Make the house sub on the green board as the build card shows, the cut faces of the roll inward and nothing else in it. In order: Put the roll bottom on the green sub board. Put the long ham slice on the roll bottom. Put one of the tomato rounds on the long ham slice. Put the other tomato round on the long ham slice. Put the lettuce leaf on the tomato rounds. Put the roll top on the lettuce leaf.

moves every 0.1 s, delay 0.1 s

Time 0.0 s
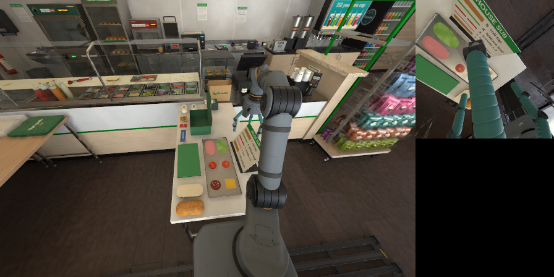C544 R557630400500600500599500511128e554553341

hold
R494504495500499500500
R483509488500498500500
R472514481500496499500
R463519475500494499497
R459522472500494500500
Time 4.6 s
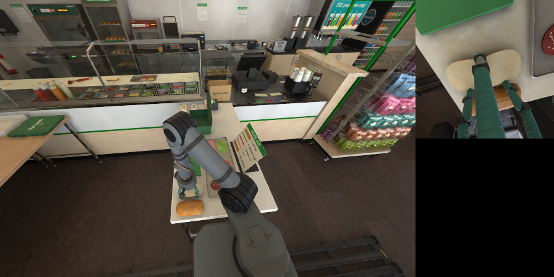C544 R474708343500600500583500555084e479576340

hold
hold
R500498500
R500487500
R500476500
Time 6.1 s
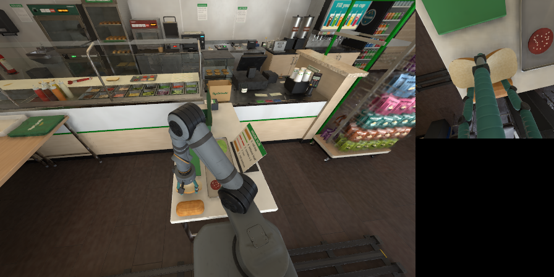C544 R474695347500600500578500563081e488565336

R499495527500482500500
R499496526500482500500
R498496527500482500500
R498497527500481500500
R499498527501481500500
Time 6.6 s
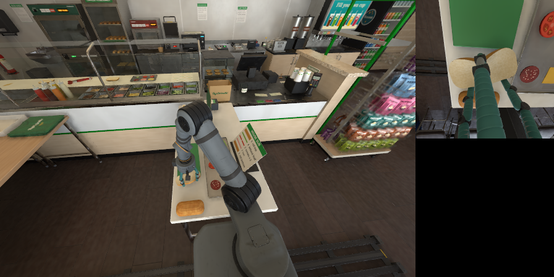C544 R473693361500600499552500586081e493567343

R499499527501482500500
R498499527501482500500
R498499527500482500500
R498500528500481501500
R498500528501481501500
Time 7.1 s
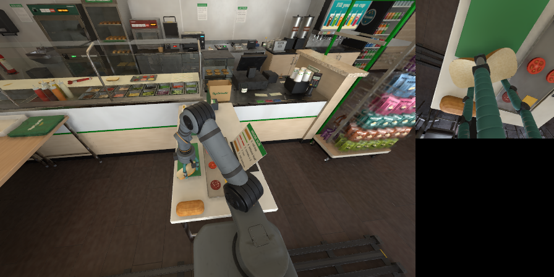C544 R472692376500600500519500598081e496572349

R498500527501482500500
R498500527501482500500
R498500527500482500500
R498500528500482500500
R498500527501481500500
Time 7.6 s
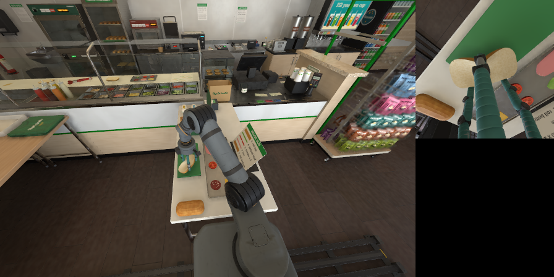C544 R471692391500600499485501599081e497579356

R498500527501481500500
R498500527501481501500
R498502526500482501500
R499505523500482500500
R499513514501483500500
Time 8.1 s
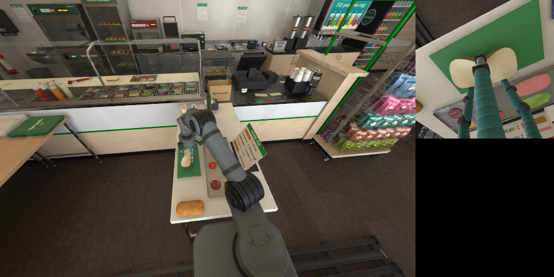C544 R470693404500600499452501588081e497589362

R499521506501485500500
R500523502501491500500
R500520501
R500514500
R500508500500499500537
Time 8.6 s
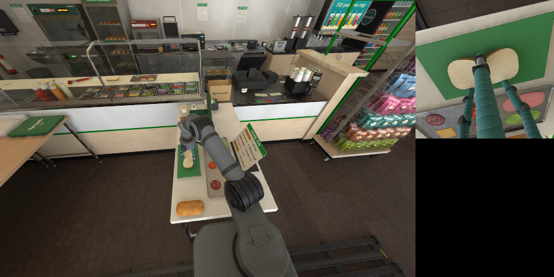C544 R470703406500600500440500580081e496597364

R500504500
hold
hold
hold
hold
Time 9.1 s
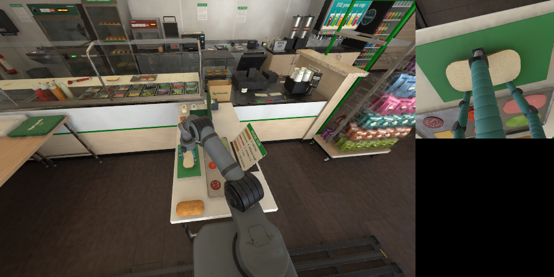C544 R470704406500600500439500579113e496598365

hold
R500500500
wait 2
R500488500
R502477501500501500494
R513477505500506500500
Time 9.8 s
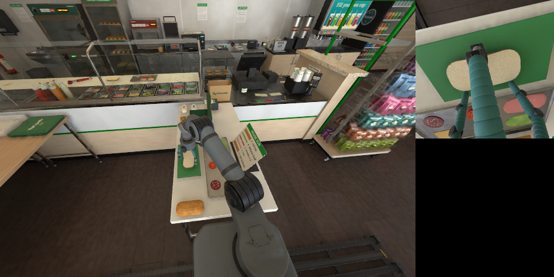C545 R470701406500600500439500579118e497594364

R527485509500511500487
R537493514500514500500
R542499515499516500489
R543504515499517500500
R542508515500518500488
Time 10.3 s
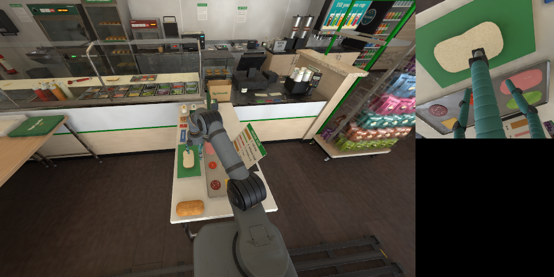C544 R487696412500600500459500591098e509591368

R541512515500518500500
R540515514500517500492
R532515512501513500500
R523511508501510500500
R512506504
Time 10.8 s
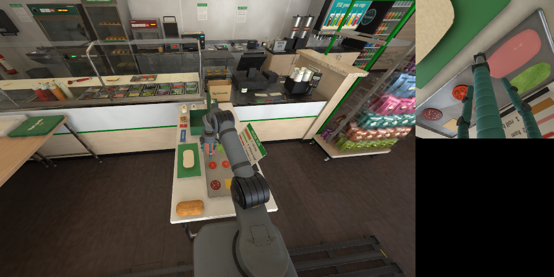C545 R506703419500600500487500599085e521596373

hold
hold
hold
hold
R499502501500499500500
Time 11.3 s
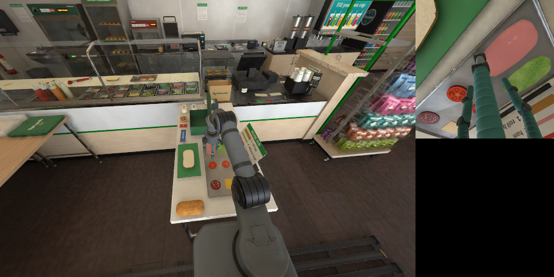C544 R508703420500600500490500599085e521596373

R498504502500498500500
R498505502500498500500
R499505501
R500505500
R500505500
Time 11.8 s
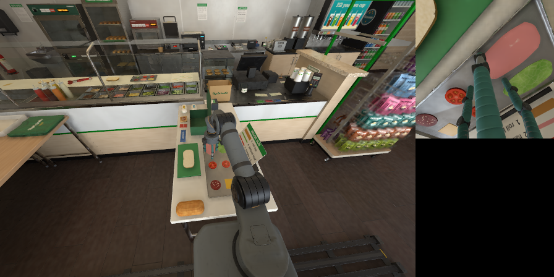C544 R508706421500600500488500599085e521599374

R500505501
R500505501
R500505500
R500500500
R501499499
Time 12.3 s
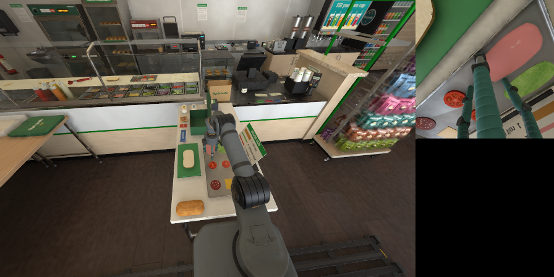C544 R508707421499600501488499599085e521600375

hold
hold
hold
hold
R500500502500500500487
R500500503500500500474
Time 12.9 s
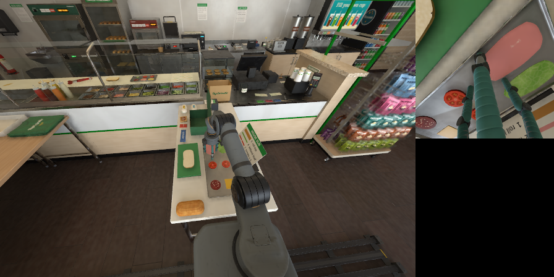C544 R508707421500600500488500599085e521600374

R500500503
R500500504500500499467
R500500504
R500501503499500500471
R501502504
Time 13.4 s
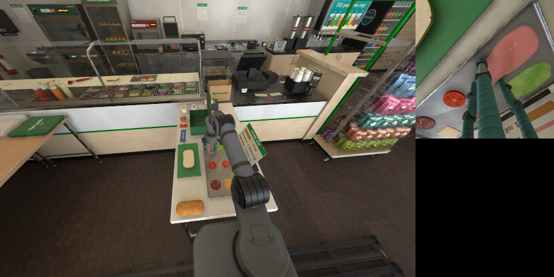C544 R507706423500600500488500599049e521602375

R501502504500500500476
R500502503
R500502503500500499490
R500502504500500499490
R500503504500500500491
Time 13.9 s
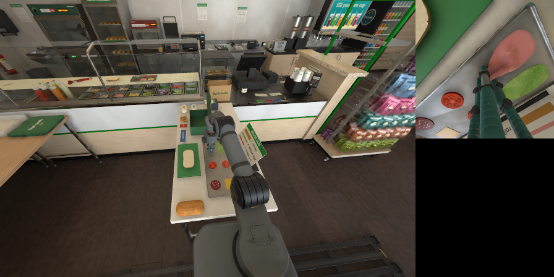C544 R507707425500600500487500599015e520604375

hold
R501500501
R501490501
R501480501
R500483500
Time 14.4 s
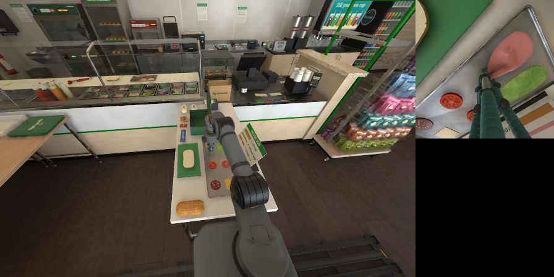C545 R507704425500600500487500599008e521602375

hold
R500500500
hold
hold
hold
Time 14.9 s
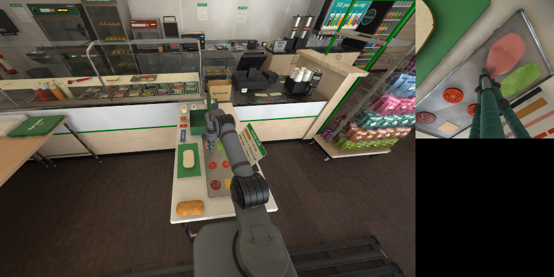C544 R507701426500600500487500599008e521601374

hold
R500484500
R499467500
R497454499
R492451497
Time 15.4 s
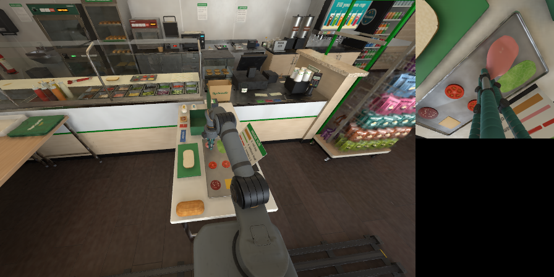C544 R507692426500600500487500599008e521593372

R480457495499498499500
R466467492499496499500
R454480490499495500500
R448491488500495500500
R448498487500495500500
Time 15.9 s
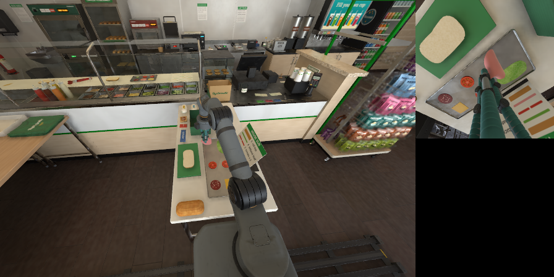C544 R491674422500600500482500598008e510588368

R449500488500495500500
R456500490500496500500
R464501492500497500500
R476501494500498500500
R487503494500498500500
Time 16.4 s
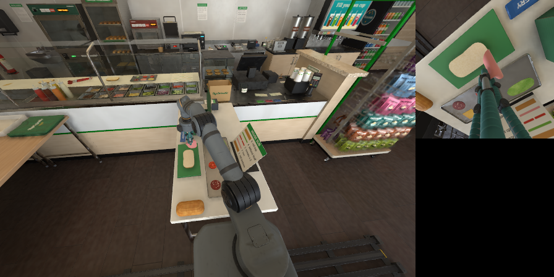C544 R468674416500600500475500597008e496594365

R496509489
R500515482
R503522473
R504527468
R504531468
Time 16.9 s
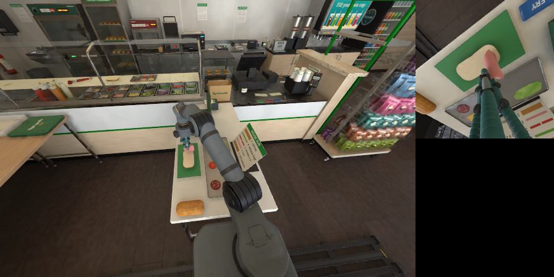C544 R467682406500600500473500596008e497586360

R504533471
R503529478
R502521485
R501512491
R501506495
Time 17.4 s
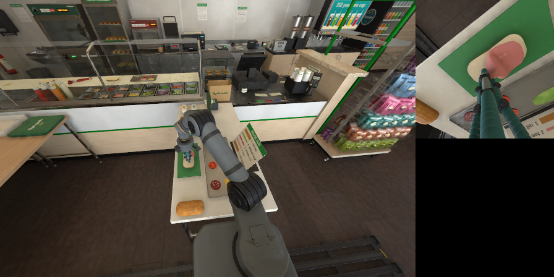C544 R468697394500600500474500596008e496585358

hold
R500501500
hold
hold
hold
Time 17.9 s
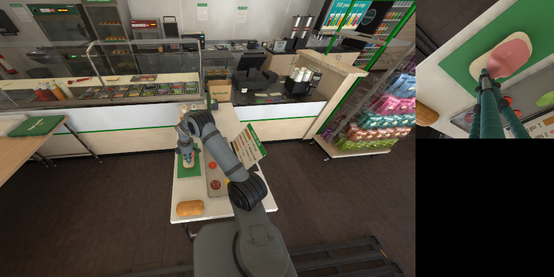C544 R468698394500600500474500596008e496586358

R500500500500500500528
hold
hold
hold
hold
hold
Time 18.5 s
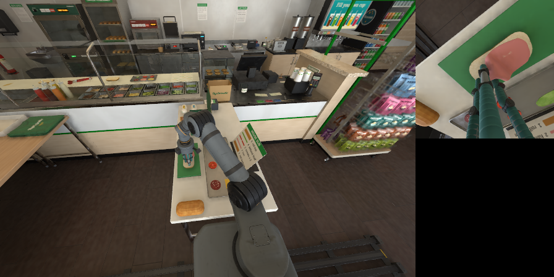C544 R468698394500600500474500596036e496586358

R500499500500500500511
R500495500
R500490500500500500522
R500488500
R501488500500500500517
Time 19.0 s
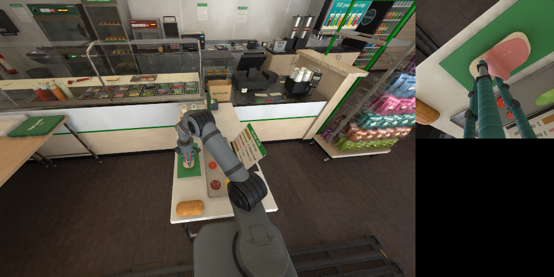C544 R468695394500600500474500596057e497583357

R503490500
R506492500500500500507
R516494500500502500500
R528497500500503500500
R540499501499504500500
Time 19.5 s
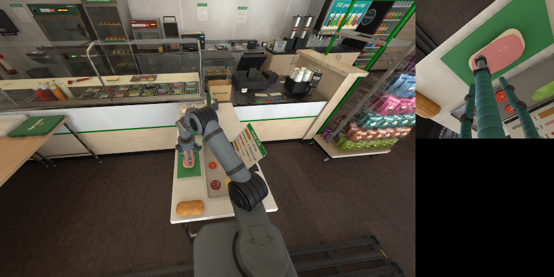C544 R474690394500600501475500597071e502579357

R547502501499505500503
R549508501500505500500
R548514500500505500500
R544520500500505500500
R540524501499505500500
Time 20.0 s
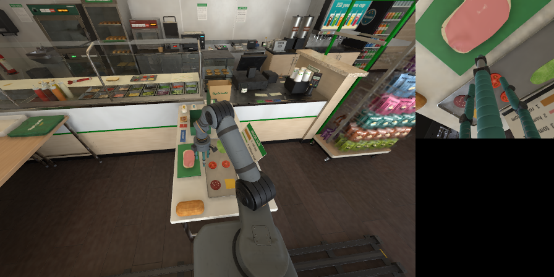C544 R498694395500600500484499599074e518577361

R532522501499504499500
R523516500500503499503
R511508499
hold
R500500500
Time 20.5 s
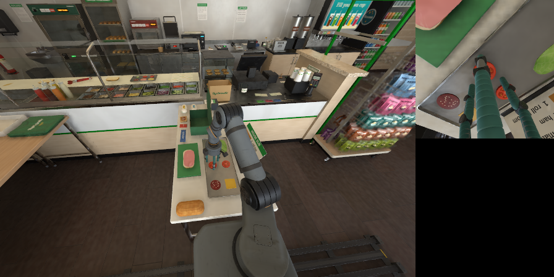C544 R511703395500600500489500599077e523580364

hold
hold
hold
R500504500
R499509500
R499510500
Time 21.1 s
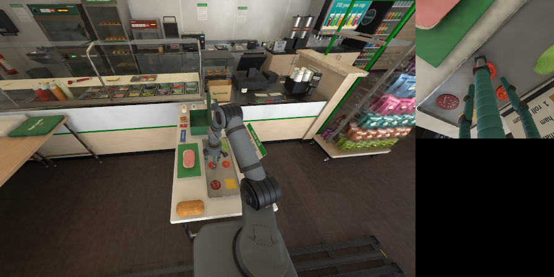C544 R510705395500600500489500599077e523582365

R500508500
R501505500
hold
R500500500
R499500500500500500477
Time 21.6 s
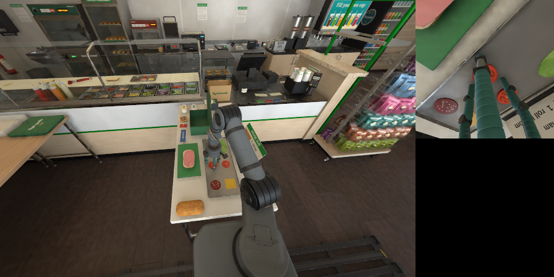C544 R511707395500600500489500599077e523583366

hold
R500500500
hold
hold
hold
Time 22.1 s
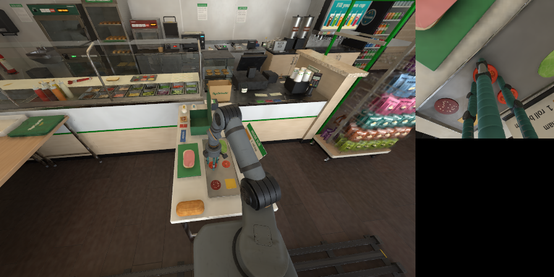C544 R510707395500600500489500599055e523583366

R501500501
R501491501
R500481500
R499476500
R500479499
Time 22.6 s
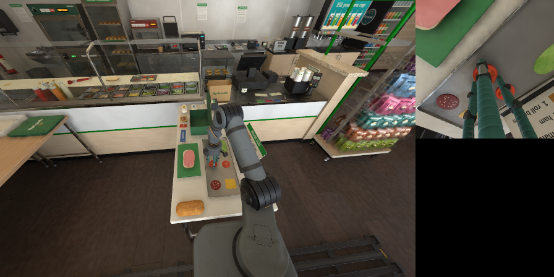C544 R510700395500600500489500599055e524578363

R500488500
R500496500
hold
hold
R490494505
